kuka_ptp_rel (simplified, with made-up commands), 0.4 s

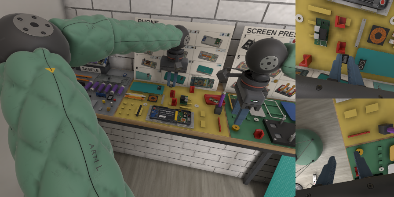R joints 107 13 -89 100 106 -92 -5, 661 167 103, 0 0 -100, 100 2 0, 40. L joints -51 135 45 88 117 -77 30, 857 405 63, 1 0 -100, -2 100 0, 14. Torso joints 443. Camera 190 362 488, 77 17 -62, 24 -97 3

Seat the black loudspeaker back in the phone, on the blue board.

R: PTP_REL {A1 -0.06, A2 0.06, A3 -0.01, A4 -0.08, A5 0.00, A6 0.01, A7 -0.13}
L: PTP_REL {A1 7.00, A2 -8.29, A3 -2.96, A4 12.14, A5 -3.66, A6 -1.09, A7 4.12}
L: GRIP(9.9)
